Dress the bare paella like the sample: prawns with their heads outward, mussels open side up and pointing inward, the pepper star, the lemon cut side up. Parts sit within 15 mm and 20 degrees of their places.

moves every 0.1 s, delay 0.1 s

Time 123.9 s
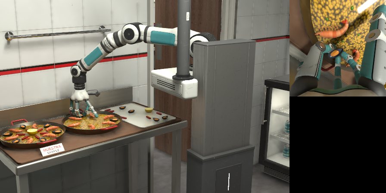C515 R411667776500600500422500438024t500478648i609464633m510513647r488517647l394466634e489550736

Rt500499500m501502500r499501500
Rt500497500m503503500r497503500
Rt500493500i501500499m505507500r495506500l498499498
Rt500492499i502499498m505507500l496499497
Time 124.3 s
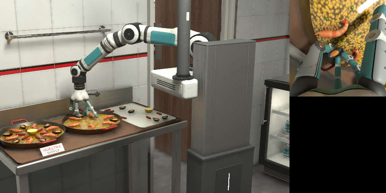C515 R411667776500600500422500438027t500476647i609464633m511515647r487518647l394466634e489550736

Ri503499497r498503500l495498496
Rt500499499l496499497
Rt500503500i504499496l497499498
R502498500t500504500
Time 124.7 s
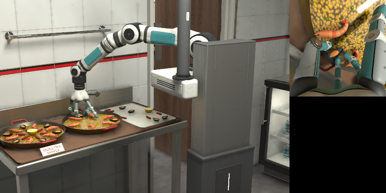C515 R411667776500600500422500438040t500469646i609464632m516521647r484522647l388464630e489550736

R502494500
R504488500
R510482500500503500500i503499497
R519478500500506500500t500498500m501502500r499501500
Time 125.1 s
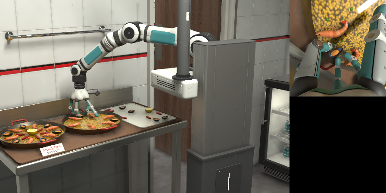C515 R412665776500600500422500438038t500473646i610464632m516522647r484522647l388464630e489548736

R533481500500511500500t500496500m502503500r498503500l498499498
R545487501500516500500
R550493502500518500500i504499496
R551497502500518500500m501501500
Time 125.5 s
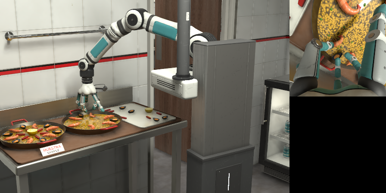C515 R425658776500600500413500451044t500470646i610464632m517524647r483524647l388463630e495531737

R551498502500518500500
R551498502500518500500
R551498502499518499500
R551499502499518499500
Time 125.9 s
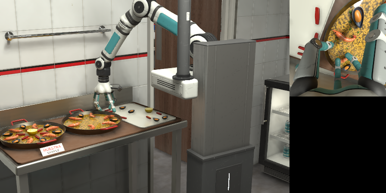C515 R447657777499600501403499477046t500469646i611464631m518525647r482525647l387463629e504517739

R551499501500518500500
R551499501500518500500
R551499502500518499500
R551499502500518499500
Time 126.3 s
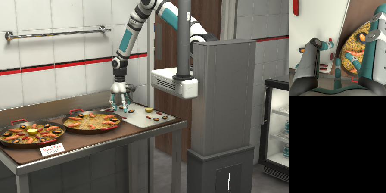C515 R469657778499600500400499505046t500469646i611464631m518525647r482525647l387463629e513509742

R551499502500518500500l501500500
R551500502500518500500
R551501502500518500500
R551501502500518499500
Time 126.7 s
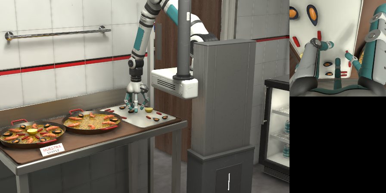C515 R492657779499600500406499533046t500469646i611464631m518525647r482525647l388463630e522503746

R551502501500518499500l499500500
R550503501500518500500l500500501
R547504502500517500500l500500501
R543505502500515499500
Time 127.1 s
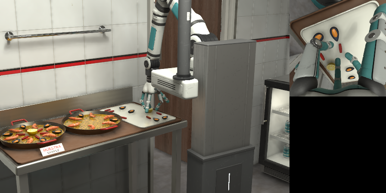C515 R514659780499600500418499558046t500469646i611464631m518525647r482525647l387463628e533500750

R533505501500511499500
R523504500500508500500l499500499
R513502499
hold
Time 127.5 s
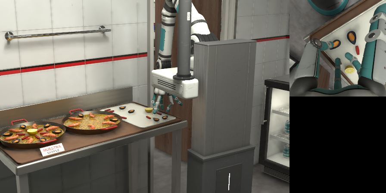C515 R528661781499600500430500572046t500469646i611464631m518525647r482525647l389464631e540500755

hold
R500499500
hold
hold
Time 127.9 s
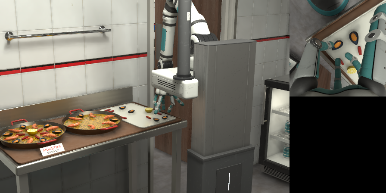C515 R529661780500600500431500572046t500469646i611464631m518525647r482525647l389464631e541500755

hold
R501509499
R501519499
R501522500
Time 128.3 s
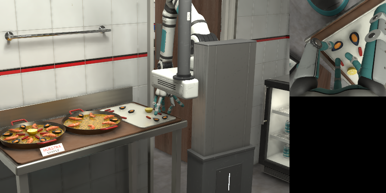C515 R529664780500600500431500572046t500469646i611464631m518525647r482525647l389464631e540502756

R501519500t500501501i502499498m499498500r501498500
R501513499t500504501m497496500r503495500
R501507499t500505500m497496500
R501503499t500506500m497496500r503495500
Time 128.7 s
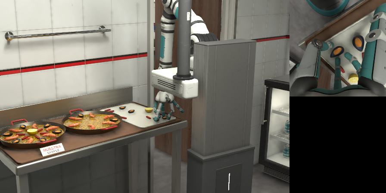C515 R529672780500600500431500572041t500471647i611464631m517523647r484522647l389464631e538509761

Rt500506500m497496500r504495500
Rt500505500m497496500
Rt500506500m497496500r503495500
Rt500506500m497495500r503495500
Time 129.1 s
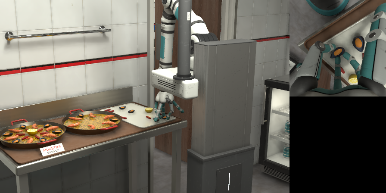C515 R529672780500600500431500572029t500478647i611464631m513518647r487517647l389464631e538509762

Rt500501499m499499499r501499499
Rt500503498i500500499m498498498r502498498l500500499
Ri499500501l501500501
R501500499m499498499
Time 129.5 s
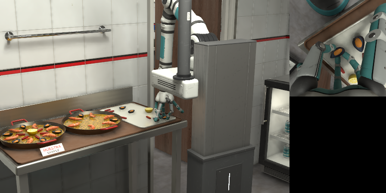C515 R529672780500600500431500572026t500479647i610464632m513518647r488516647l390464632e538509762

R501499499r501498499l500501500
R501497499i500501500
R501494500
R501489499l502500502
R499484498i498500501l503500502
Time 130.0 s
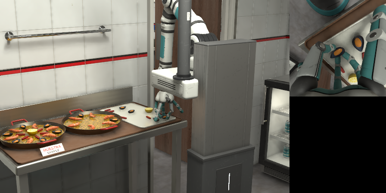C515 R529671781500600500431500572026t500479647i609465633m513518647r488516647l391465633e538508761

R493477496500499500500i497500502
R485473492500498500500
R472478485500497500500
R460485479500497500500
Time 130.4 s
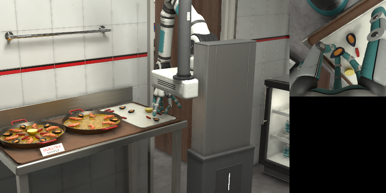C515 R525662779500600500430500571026t500479647i606465634m513518647r488516647l394465635e538501754

R454492476499497500500
R453496476499496501500
R454498476499496501500
R455499477500497501500
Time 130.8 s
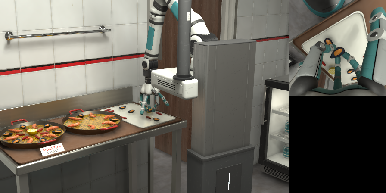C515 R503657768500600500425500567026t500479647i606465635m513518647r488516647l394465635e524499742

R454499476500497501500
R454499476499496501500
R454499477499496501500
R454499477499496501500
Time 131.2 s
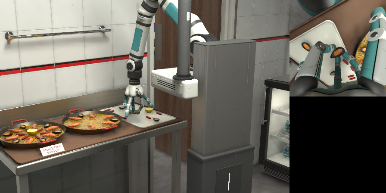C515 R485657759500600500423500563026t500479647i606465635m513518647r488516647l394465635e516500735

R454499476499497501500
R454499476499497501500
R455499476499496501500
R454499477500496501500
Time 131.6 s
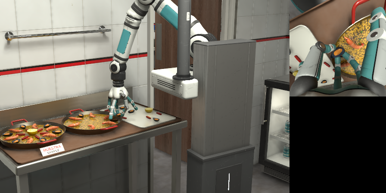C515 R464657748500600499419501559026t500479647i606465635m513518647r488516647l394465635e507505727

R454500477500496501500
R455501476499497501500
R455501476499497501500
R455501477499496501500
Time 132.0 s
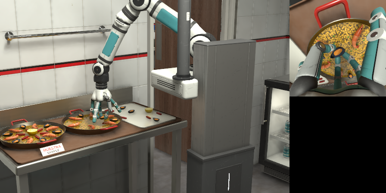C515 R443658738499600498416500555026t500479647i606465635m513518647r488516647l394465635e498511720

R457502478500496501500
R462503480500497501500
R471503485
R481502490499499501500
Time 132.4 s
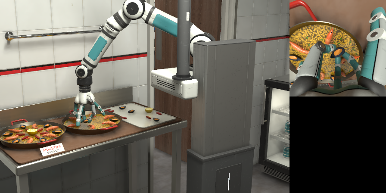C515 R422660727499600498413500550026t500479647i606465635m513518647r488516647l394465635e489522713

R491500494
hold
hold
hold
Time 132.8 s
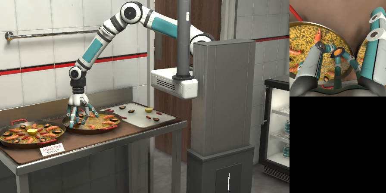C515 R418660725499600497413500549026t500479647i606465635m513518647r488516647l394465635e489524713

R501499500
hold
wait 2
R501507500502501499500
R501515500504503499500
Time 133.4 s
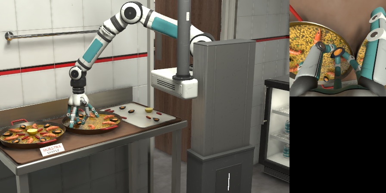C515 R417660725498600497413500549026t500479647i606465635m513518647r488516647l394465635e489524713

R501515499m500497499r500498499
R501510499
R501505500500500500500
R502502500t500502499m500498500r500499500
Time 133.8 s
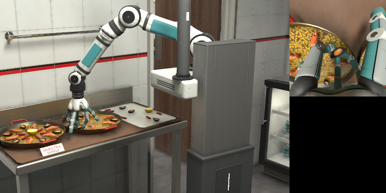C515 R417666726500600500414499552027t500479647i606465635m513517647r488516646l394465635e486529712

Rt500501500m500499500
Rt500499500m500501500r500501500
hold
Rt500499500m501501500r499501500
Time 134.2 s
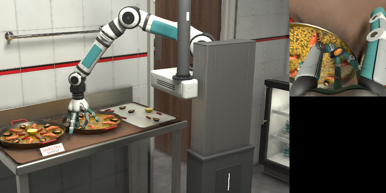C515 R417667726500600500414500552028t500478647i606465635m513518647r488517647l394465635e486529712

Rt500499500m501501500r499501500
Rt500496500m502503500r498503500
Rt500494500i502499498m503503500r497504500l498499498
Rt500496500i504499497m502503500l496499496
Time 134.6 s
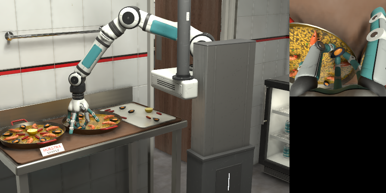C515 R417667726500600500414500552031t500476647i606465635m514519647r487518647l394465635e486529712

Ri505499496l495498496
Ri505499496l495499496
R502495500
R503490501
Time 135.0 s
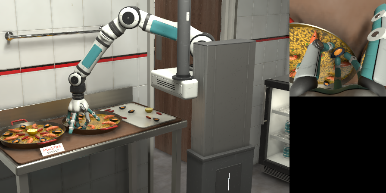C515 R417667726500600500414500552039t500472647i611464631m516522647r484522647l389464631e486529712

R506483506
R511479513500501500500r499501500
R519481525500502500500t500499500m501501500r499502500
R527487535500502500500
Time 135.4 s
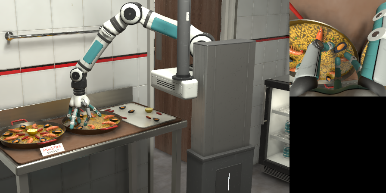C515 R420661729500600500415499552039t500472647i612464630m516522647r484522647l388464630e489524713

R530493539500502500500r499501500
R530496540500503500500
R531498539500503499500
R531498539500502499500
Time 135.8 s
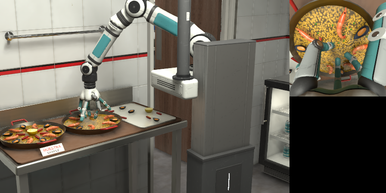C515 R432658745499600500417499555042t500472647i612464630m517523647r483523647l388464630e495517723

R530498540501502500500
R530498540501503500500
R531499540500503500500
R531499540500503500500
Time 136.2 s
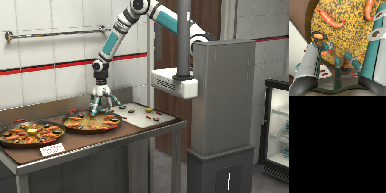C515 R445657763500600500419500558042t500472647i612464630m517523647r483523647l388464630e501515732

R531499540
R530499539501502500500
R530500539501503500500
R531501539500503500500
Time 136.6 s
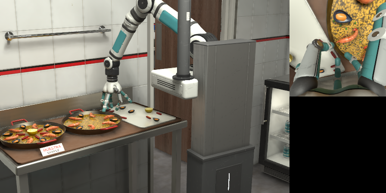C515 R458657781499600500421500561042t500472647i612464630m517523647r483523647l388464630e508514742

R531502540500503499500
R530502540
R528503537501502500500
R526505533
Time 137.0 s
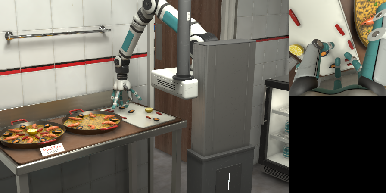C515 R471658799500600500423500564042t500472647i612464630m517523647r483523647l388464630e515516752

R520505525500502500500
R514504517
R507501508
R503499502
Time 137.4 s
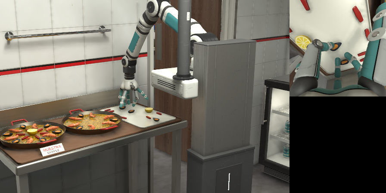C515 R480661810500600499425500566042t500471647i612464630m517523647r483523647l388464630e520520758

hold
hold
hold
R501509500500502500500
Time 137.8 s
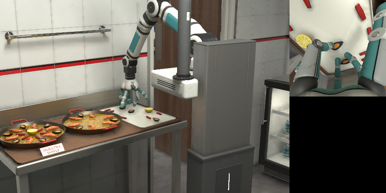C515 R480661811500600500425500566042t500472647i612464630m517523647r483523647l388464630e520520759

R501519500500503500500
R501522499
R501518499t500503500m498498500r501498500
R502512500501500501500t500506500m496495500r503496500
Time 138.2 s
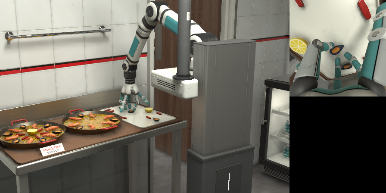C515 R480670811500600500427501568041t500472647i612464630m517523647r483523647l388464630e518527761

R502508500t500506500r503496500
Rt500506500m496495500r503495500
R501500499t500506500m496495500r504495500
Rt500506500m496495500r504495500
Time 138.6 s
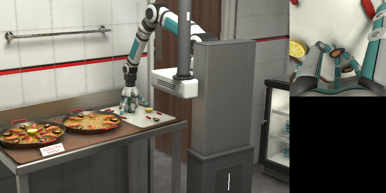C515 R480672811500600500427500568029t500478647i612464630m513518647r486519647l388464630e518528762

Rt500501499m496495499r501499499
Rt500504498m498497498r502497498
Ri498501502r503496498l502501502
R502500499t500505498i497501503l504501504
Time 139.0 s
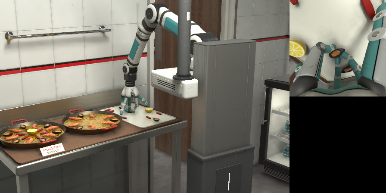C515 R480672811500600500427500568025t500479647i612464630m511515647r487518647l388464630e518528762

R502499499i496501503m499498499r502497499
R501497499l505501504
R501494500l501500501
R501489500i498501502r501496498
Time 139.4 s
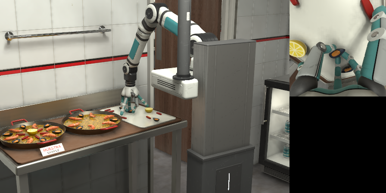C515 R480671811500600500427500568025t500480647i608465633m511516647r487518647l393465634e518527761

R500484498i498501502l501500500
R496477495500498500500l500500499
R489473490500496499500m500497499l500500499
R478477481500493499500l501501501
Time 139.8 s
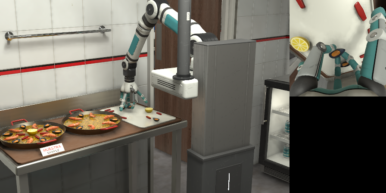C515 R478663810500600501425500567025t500480647i606466635m511516647r487518647l393465634e519523759

R468484474501491500500
R464490471501490500500
R463495470500490499500
R462499470500491499500
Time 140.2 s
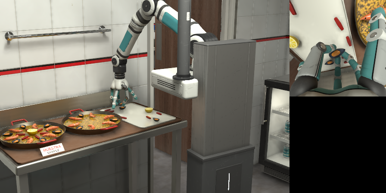C515 R464657799501600502417500556025t500480647i606466635m511515647r487518647l394466635e513518751

R463501470501491500500
R465503471501491500500
R468504474501492500500
R476504480500494501500
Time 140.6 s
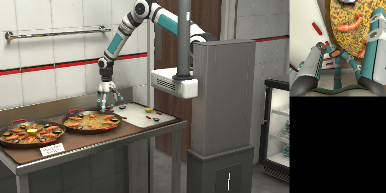C515 R445659785502600504410500543025t500480647i606466635m511515647r487518647l394466635e502522742

R485503486500495501500
R493501493
hold
hold
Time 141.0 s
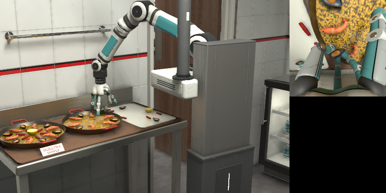C515 R441660781501600504408500538025t500480647i606466635m511515647r487518647l394466635e500524740

hold
hold
R501507500498497501500
R502515500496494501500
R502515500
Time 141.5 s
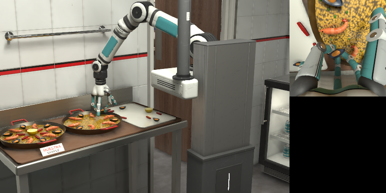C515 R441662781501600502407500536025t500480647i606466635m511515647r487518647l394466635e500525741

R502511500
R501505499500499501500
R501502499t500503499r500498499
Rt500501500m500499500r500499500
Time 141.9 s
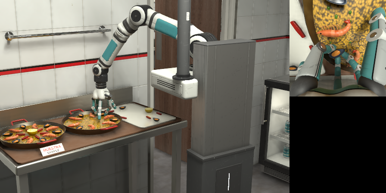C515 R440667781500600500406500533025t500480647i606466635m511515647r487518647l394466635e499529742

Rt500499500m500501500r500501500
Rm501501500
Rr499501500
Rt500499500m501501500
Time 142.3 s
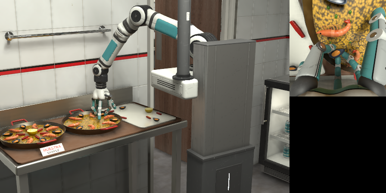C515 R440667781500600500406500533027t500479648i606466635m512517647r487519647l394466635e499529742

Rt500496500m502503500r498502500
Rt500492499i502499498m504506499r496505499l498499498
Ri504498496r497504499l495498496
Rt500497500i505498495m503503500r498502500l494498495
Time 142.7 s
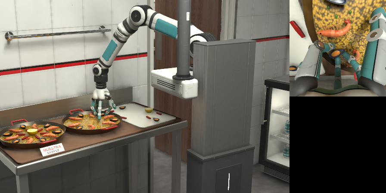C515 R440667781500600500406500533036t500473647i607466634m514520647r484522647l394466635e499529742

R502498500t500501500i505498496m501501500r500499500
R502494500
R503489502500501500500l498499498
R506482508500503500500
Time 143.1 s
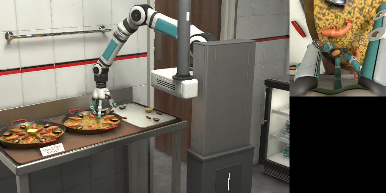C515 R441666781500600500406500533039t500473647i613463629m516522646r484522647l388464630e499529742

R510478516500506500500t500498500m501502500r499501500
R517482530500512500500t500496500m502503500r498503500
R524489542500517500500
R527493547500518500500t500498500
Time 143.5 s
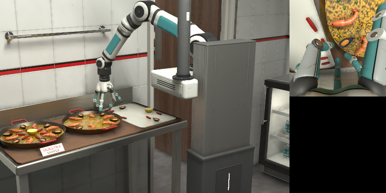C515 R446658791500600500411500546043t500470647i613463629m517524646r483523647l387463629e503524745

R526496548500518500500
R526499547500519500500
R526501547501519500500
R525504544501517500500
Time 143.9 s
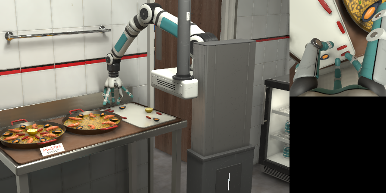C515 R457658812500600499428500569045t500469647i613463629m518525646r482525647l387463629e510528755

R523507539500516500500
R518507530500512500500
R512505520501508500500
R507502510501504500500
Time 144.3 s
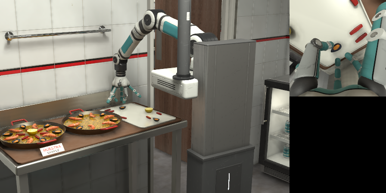C515 R466661828500600499444500583045t500469647i613463629m518525646r482525647l387463629e515535763

hold
hold
hold
hold
R501509499
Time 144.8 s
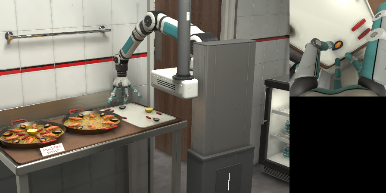C515 R467661830500600500446500584045t500469647i613463629m518525646r482525647l387463629e516537764

R501519499
R501522499
R501518499t500502500m499499500r501499500
R502512500t500505500m497496500r503496500
